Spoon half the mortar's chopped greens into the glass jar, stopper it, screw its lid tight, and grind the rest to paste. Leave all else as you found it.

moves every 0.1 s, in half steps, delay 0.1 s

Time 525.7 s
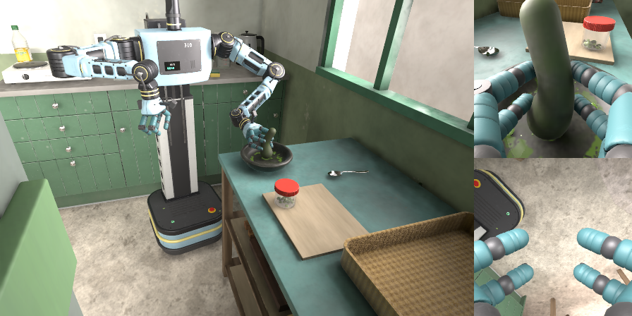C530 R432611482508600498475500403037t519474611i519527611m481527611r481474611e353555502 L531634512553517417416499446024t519520630i519480630m481472630r481525630e546588606

L474506435i499545468m498548472r499454471
L513506426i499545468m498548472r499454471
L549506443i499545468m499547472r499454471
L578506473i499545468m499547472r499454471
L586506513i499545468m499547472r499454471
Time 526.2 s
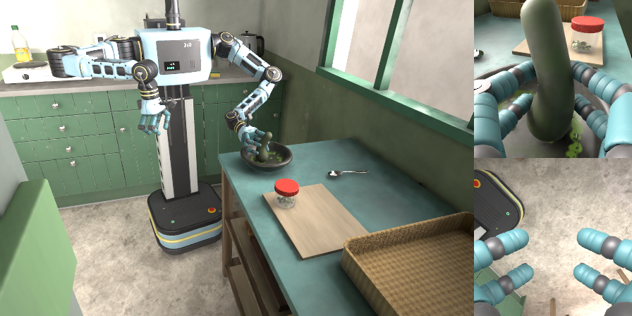C530 R432611482508600498475500403037t519474611i519527611m481527611r481474611e353555502 L532634500553518417416500446024t519520630i519480630m481473630r481526630e544589600

L578506548i499545468m499547472r499454471
L550506575i499545468m499547472r499454471
L516506592i499545468m499547472r499454471
L480506589i499545468m499547472r499454471
L448504576i499545468m499547472r499454471
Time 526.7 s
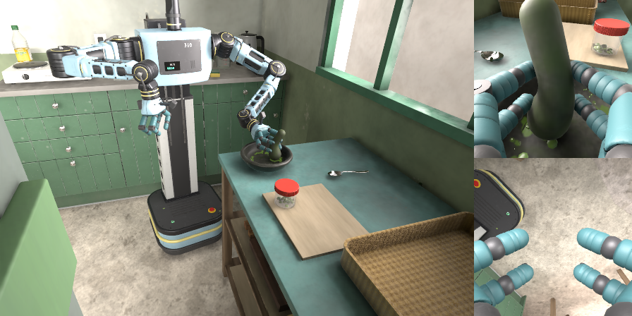C530 R432611482508600498475500403037t519474611i519527611m481527611r481474611e353555502 L542634511553517417416499446024t520520630i519480630m481473630r481526630e549584612

L426504548i499545468m499547472r499454471
L411504518i499545468m499547472r499454471
L411504485i499545468m499547472r499454471
L420504455i499545468m499547472r499454471
L439506432i499545468m499547472r499454471
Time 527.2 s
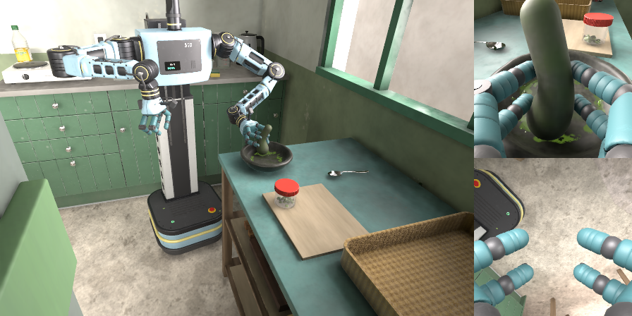C530 R432611482508600498475500403037t519474611i519527611m481527611r481474611e353555502 L526634517553517417416500446024t519520630i519480630m481473630r481525630e545591608

L465506415i499545468m499547472r499454471
L499506410i499545468m499547472r499454471
L527506414i499545468m499547472r499454471
L556506429i499545468m499547472r499454471
L579508448i499545468m499547472r499454471
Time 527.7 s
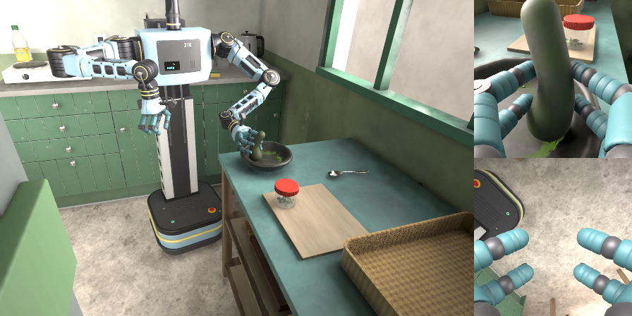C530 R432611482508600498475500403037t519474611i519527611m481527611r481474611e353555502 L523634500554518418416500445024t519520630i519480630m481473630r481525630e540593597

L594508478i499545468m499547472r499454471
L598508509i499545468m499547472r499454471
L591508539i499545468m499547472r499454471
L576506563i499545468m499547472r499454471
L554506585i499545468m499547473r499454471
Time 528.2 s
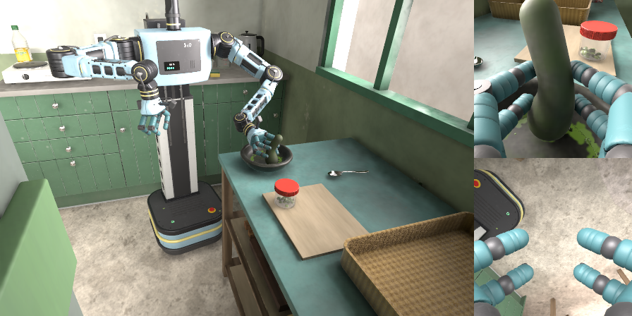C530 R432611482508600498475500403037t519474611i519527611m481527611r481474611e353555502 L541634498553517417416499446024t520520630i519480630m481473630r481526630e546588604

L526506596t499472487i499545468m499547473r499454471
L497506597i499545468m499547472r499454471
L468506591
L459506571
L469506542
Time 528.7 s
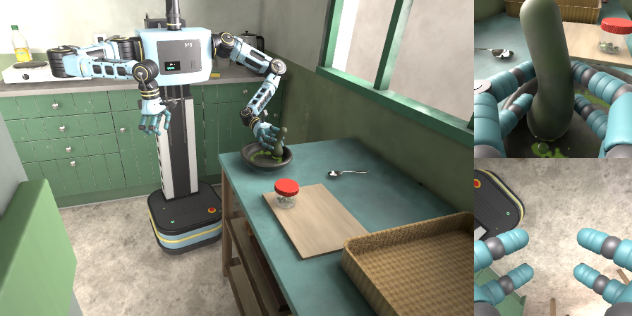C530 R432611482508600498475500403037t519474611i519527611m481527611r481474611e353555502 L543634517553517417416499446024t519520630i519480630m481473630r481525630e549584617

Li499545468m499547472r499454471
L495506509i499545468m499547472r499454471
Li499545468m499547472r499454471
Li499545468m499547472r499454471
Li499545468m499547472r499454471
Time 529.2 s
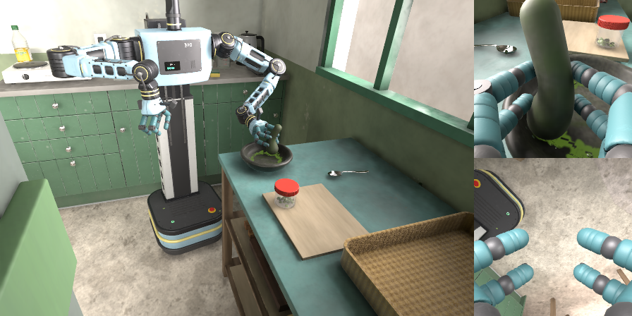C530 R432611482508600498475500403037t519474611i519527611m481527611r481474611e353555502 L540634520553516417416500446024t519520630i519480630m481473630r481525630e549584618

L486504508i499545468m499547472r499454471
L455504517i499545468m499547472r499454471
L424504517i499545468m499547472r499454471
L407504502i499545468m499547472r499454471
L406504477i499545468m499547472r499454471
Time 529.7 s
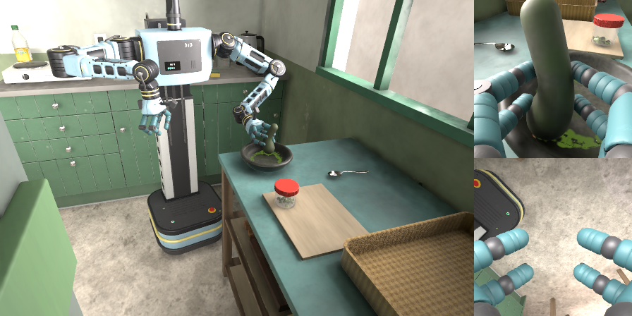C530 R432611482508600498475500403037t519474611i519527611m481527611r481474611e353555502 L533634522554517417416500446024t519520630i519480630m481473630r481525630e547588616

L418504450i499545468m499547472r499454471
L435504430i499545468m499547472r499454471
L461504415i499545468m499547472r499454471
L486506409i499545468m499547472r499454471
L516506409i499545468m499547472r499454471
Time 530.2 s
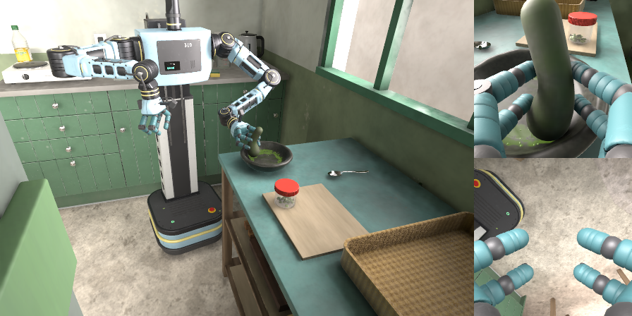C530 R432611482508600498475500403037t519474611i519527611m481527611r481474611e353555502 L519634507554517418416500445025t519520630i519480630m481473630r481525630e540596602

L541506417i499545468m499547472r499454471
L569508434i499545468m499547472r499454471
L585508458i499545468m499547472r499454471
L596508486i499545468m498547472r499454471
L598508516i499545468m498547473r499454471
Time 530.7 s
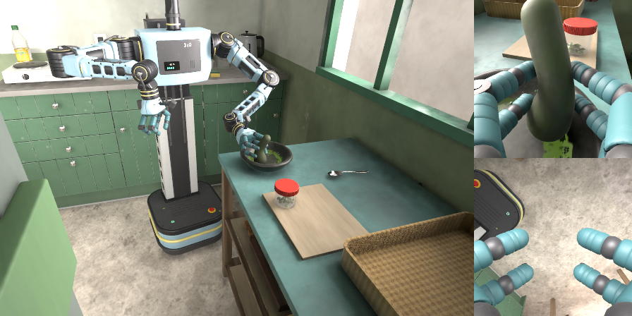C530 R432611482508600498475500403037t519474611i519527611m481527611r481474611e353555502 L531634494553518417416499446025t519520630i519480630m481473630r481526630e541593598

L591508542i499545468m498547473r499454471
L577508566i499545468m498547473r499454471
L554508585i499545468m498547473r499454471
L528506595i499545468m498547473r499454471
L499506598i499545468m498547473r498454471
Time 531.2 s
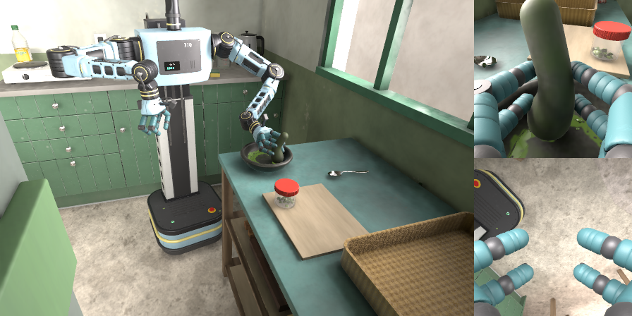C530 R432611482508600498475500403037t519474611i519527611m481527611r481474611e353555502 L545634505553517417416499446024t519520630i519480630m481473630r481526630e548587612

L471506593i499545468m498547473r498454471
L445504579i499545468m498547473r498454471
L424504559i499545468m498547472r498454471
L409504533i499545468m498547472r498454471
L405504505i499545468m498547472r498454471
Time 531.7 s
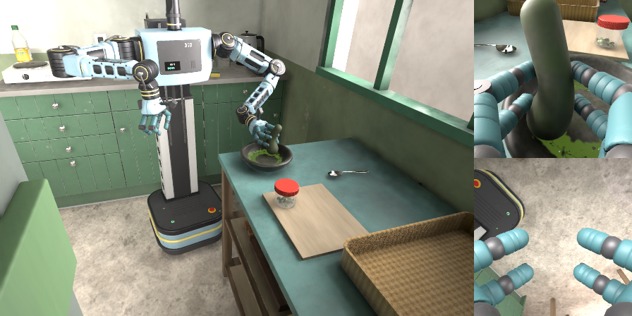C530 R432611482508600498475500403037t519474611i519527611m481527611r481474611e353555502 L536634521553517417416499446024t519520630i519480630m481473630r481526630e548587619

L408504478i498545468m498547472r498454471
L418504454i498545468m498547472r498454471
L433504433i498545468m498547472r498454471
L457506417i498545468m498547472r498454471
L484506408i498545468m498547472r498454471
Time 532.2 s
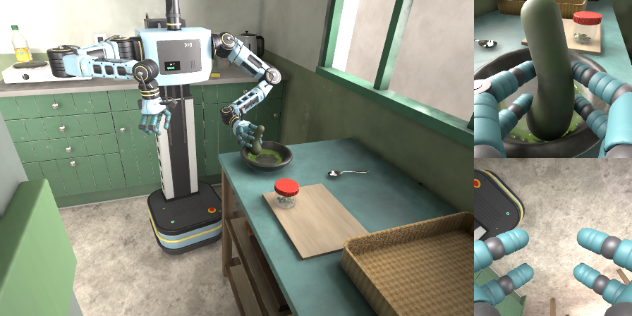C530 R432611482508600498475500403037t519474611i519527611m481527611r481474611e353555502 L519634512554517418416500445024t519520630i519480630m481473630r481525630e541596607

L512506409i498545468m498547472r498454471
L540506416i498545468m498547472r498454471
L564508431i498545468m498547472r498454471
L583508453i498545468m498547472r498454471
L582508473i498545468m498547473r498454471
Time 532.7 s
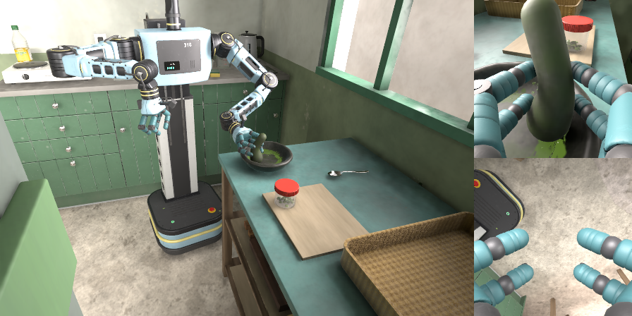C530 R432611482508600498475500403037t519474611i519527611m481527611r481474611e353555502 L525634496554518417416500446025t519520630i519480630m481473630r481525630e539596598

L560508490i498545468m498547473r498454471
Li498545468m498547473r498454471
Li498545468m498547473r498454471
Li498545468m498547473r498454471
Li498545468m498547473r498454471
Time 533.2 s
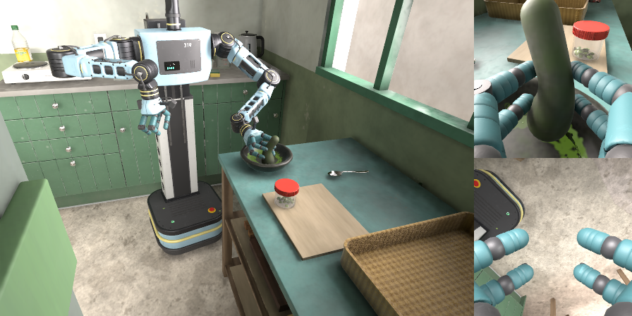C530 R432611482508600498475500403037t519474611i519527611m481527611r481474611e353555502 L534634494553518417416499446025t519520630i519480630m481473630r481526630e541594600

Li498545468m498547473r498454471
Li498545468m498547473r498454471
Li498545468m498547473r498454471
Li498545468m498547473r498454471
Lt500472487i498545468m498547473r498454471
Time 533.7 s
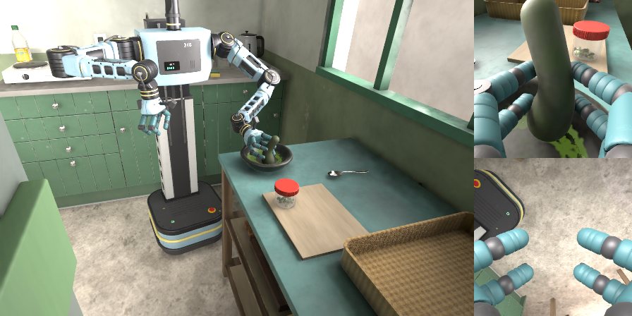C530 R432611482508600498475500403037t519474611i519527611m481527611r481474611e353555502 L534634494553518417416499446025t519520630i519480630m481473630r481526630e541594600

L507504504i498545468m498547473r498454471
L504490512i498545468m498547473r498454471
L504470524502498497500i498545468m498547473r498454471
L501444540i498545468m498547473r498454471
L498420557i498545468m498547473r498454471
